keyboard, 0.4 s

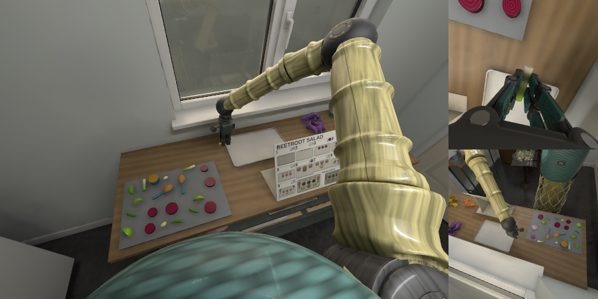R 5 689 683, 0 100 -1, -28 1 96, 15. Base. Head -15 48. Camera 815, 0 74 67, 100 0 0

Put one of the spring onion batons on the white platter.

> d9 f2 w11 x3
